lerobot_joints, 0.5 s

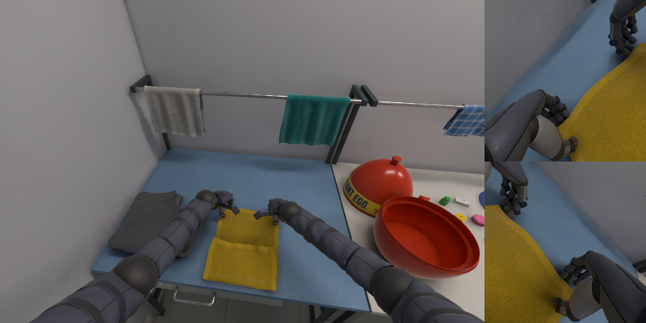R joints 36 18 -56 62 14 -43 43, 621 -129 796, 2 0 -100, 99 10 2, 35, tips 14 22 124, 21 72 125, 4 72 125, -13 72 122, -28 74 109. L joints 38 2 -35 41 23 -37 -1, 657 68 796, 2 0 -100, -92 38 -2, 37, tips 15 -21 124, 21 -72 125, 4 -72 125, -12 -72 122, -28 -74 110. Torso joints 834. Base. Head 0 42. Camera 130 0 1553, 74 0 -67, 0 -100 0
{"right_j1.pos": 35.6, "right_j2.pos": 18.1, "right_j3.pos": -55.7, "right_j4.pos": 62.0, "right_j5.pos": 14.4, "right_j6.pos": -43.4, "right_j7.pos": 42.8, "right_grip.pos": 36, "right_thumb_x.pos": 14.1, "right_thumb_y.pos": 22.3, "right_thumb_z.pos": 123.9, "right_index_x.pos": 20.9, "right_index_y.pos": 72.1, "right_index_z.pos": 125.1, "right_middle_x.pos": 4.1, "right_middle_y.pos": 72.1, "right_middle_z.pos": 125.2, "right_ring_x.pos": -12.8, "right_ring_y.pos": 72.2, "right_ring_z.pos": 121.9, "right_little_x.pos": -27.8, "right_little_y.pos": 74.1, "right_little_z.pos": 109.4, "left_j1.pos": 38.3, "left_j2.pos": 1.7, "left_j3.pos": -34.7, "left_j4.pos": 41.5, "left_j5.pos": 23.1, "left_j6.pos": -37.0, "left_j7.pos": -1.2, "left_grip.pos": 38, "left_thumb_x.pos": 14.5, "left_thumb_y.pos": -20.8, "left_thumb_z.pos": 123.8, "left_index_x.pos": 21.1, "left_index_y.pos": -72.2, "left_index_z.pos": 125.1, "left_middle_x.pos": 3.7, "left_middle_y.pos": -72.5, "left_middle_z.pos": 125.1, "left_ring_x.pos": -12.3, "left_ring_y.pos": -71.9, "left_ring_z.pos": 121.8, "left_little_x.pos": -28.0, "left_little_y.pos": -73.9, "left_little_z.pos": 109.7, "t1.pos": 834.5, "forward.pos": 0.0, "left.pos": 0.0, "turn_left.pos": 0.0, "pan.pos": 0.0, "tilt.pos": 42.1}

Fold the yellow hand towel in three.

{"right_j1.pos": 34.9, "right_j2.pos": 18.4, "right_j3.pos": -55.7, "right_j4.pos": 62.6, "right_j5.pos": 13.7, "right_j6.pos": -43.4, "right_j7.pos": 43.3, "right_grip.pos": 0, "right_thumb_x.pos": 18.5, "right_thumb_y.pos": 57.9, "right_thumb_z.pos": 112.2, "right_index_x.pos": 19.9, "right_index_y.pos": 51.7, "right_index_z.pos": 119.9, "right_middle_x.pos": 4.1, "right_middle_y.pos": 59.2, "right_middle_z.pos": 122.1, "right_ring_x.pos": -12.8, "right_ring_y.pos": 63.7, "right_ring_z.pos": 121.9, "right_little_x.pos": -27.9, "right_little_y.pos": 65.9, "right_little_z.pos": 109.4, "left_j1.pos": 37.0, "left_j2.pos": 2.4, "left_j3.pos": -34.5, "left_j4.pos": 43.1, "left_j5.pos": 23.2, "left_j6.pos": -36.5, "left_j7.pos": -1.1, "left_grip.pos": 0, "left_thumb_x.pos": 18.4, "left_thumb_y.pos": -56.7, "left_thumb_z.pos": 113.9, "left_index_x.pos": 20.3, "left_index_y.pos": -51.4, "left_index_z.pos": 120.5, "left_middle_x.pos": 4.7, "left_middle_y.pos": -60.1, "left_middle_z.pos": 122.2, "left_ring_x.pos": -12.3, "left_ring_y.pos": -63.6, "left_ring_z.pos": 121.8, "left_little_x.pos": -27.9, "left_little_y.pos": -65.7, "left_little_z.pos": 109.7, "t1.pos": 833.8, "forward.pos": 0.0, "left.pos": 0.0, "turn_left.pos": 0.0, "pan.pos": 0.0, "tilt.pos": 42.0}
